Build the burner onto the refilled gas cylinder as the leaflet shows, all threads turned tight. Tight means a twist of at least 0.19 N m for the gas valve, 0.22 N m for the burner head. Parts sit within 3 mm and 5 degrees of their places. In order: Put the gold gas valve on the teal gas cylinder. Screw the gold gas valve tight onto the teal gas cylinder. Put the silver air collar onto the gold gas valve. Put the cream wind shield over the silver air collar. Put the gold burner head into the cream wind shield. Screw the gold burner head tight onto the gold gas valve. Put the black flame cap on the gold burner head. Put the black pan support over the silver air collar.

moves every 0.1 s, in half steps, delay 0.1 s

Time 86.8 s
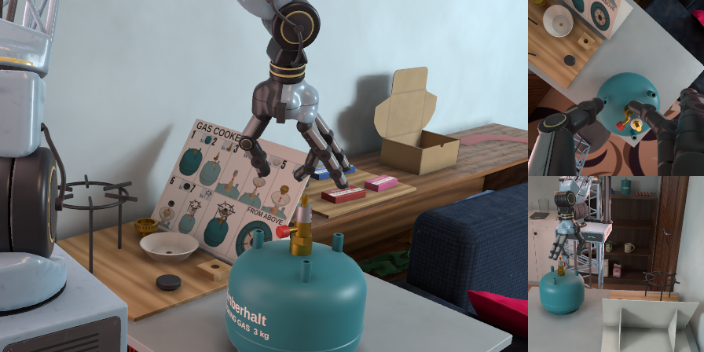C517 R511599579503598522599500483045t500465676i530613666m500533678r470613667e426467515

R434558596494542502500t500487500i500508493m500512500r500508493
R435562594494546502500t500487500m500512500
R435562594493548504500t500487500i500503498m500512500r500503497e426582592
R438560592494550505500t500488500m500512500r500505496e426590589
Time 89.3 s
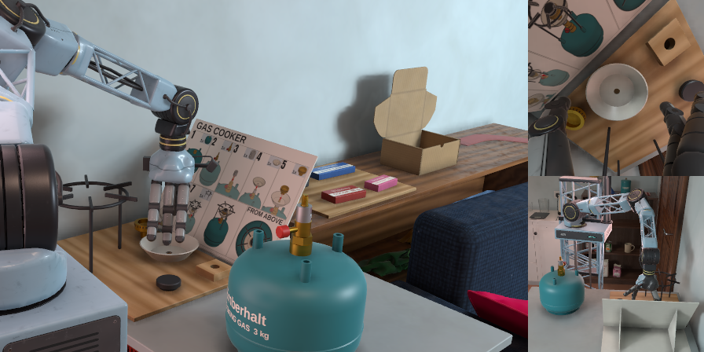C517 R455659659500600500503500400152t500409676i530625657m500589678r470625657e390545574

R499542496
R500538497
R502530499e498522504
R500520500
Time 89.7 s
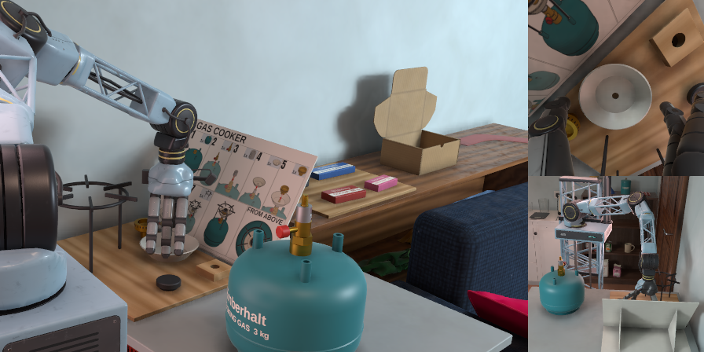C517 R455667658500600500503500400152t500409676i530625657m500589678r470625657e391549575

R499512498
R502506499
hold
R500500500
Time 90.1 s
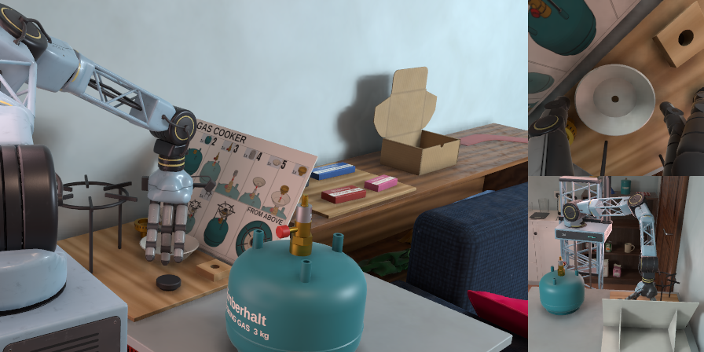C517 R455671658500600500503500400152t500409676i530625657m500589678r470625657e391552576

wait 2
Rt500503500m500497500
Rt500505500m500495500
hold
Rt500504500m500496500
Rt500503500m500496500
Rt500503500m500496500
Rt500503500m500496500
Rt500503499m500496499
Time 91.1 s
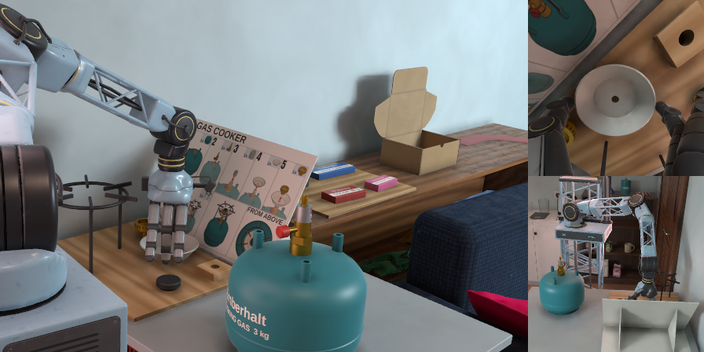C517 R455671658500600500503500400137t500417676i530625657m500578679r470625657e391552576

Rt500503499m500496499
Rt500503500m500496500
Rt500499500m500499500
Rt500502501i500499501m500494501r500498501
Rt500507502i500496504m500487502r500495504
Rt500511503i500492507m500482503r500493506
R502488499i500492507m500484502r500492506
R503462497t500512502i500492507m500483502r500492506
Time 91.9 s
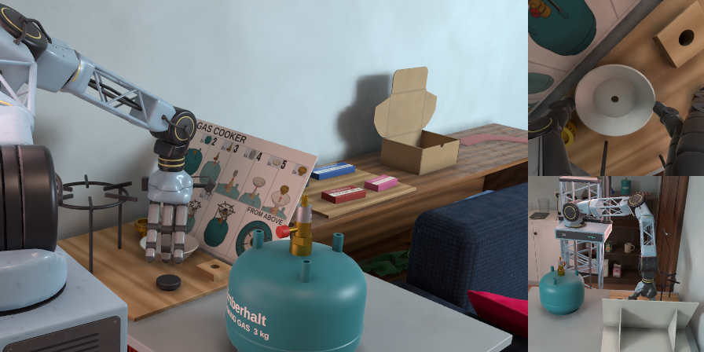C517 R455671658500600500503500400130t500419676i530621660m500573678r470621660e390552576

R507430489500498500500i500491506r500492506
R515402475500494500500i500493505r500492505e489434478
R530392457500490500500i500496503r500492505e494424474
R541396443500488500500r500492505e502416470
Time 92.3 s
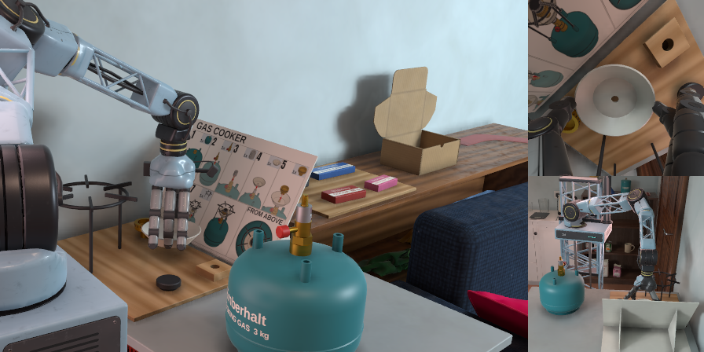C517 R456658656500600500505500400130t500420676i530608670m500572679r470611667e389543573

R551404433498488501500r500492505e507418468
R555412422497486500500i500501499r500492505e510422468
R556420417497484500500r500492504e513424466
R561426414497484500500e518426465
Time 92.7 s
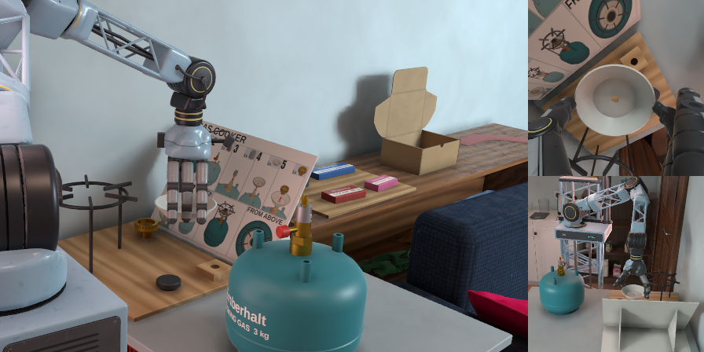C517 R466638643500600501514501401130t500420676i530608670m500572679r470601673e390526566

R563430412497484500500i500497502e521430465
R564432411497484500500i500496502r500498501e523432465
R563434410497482500500e526434463
R565436408497482500500e528438462
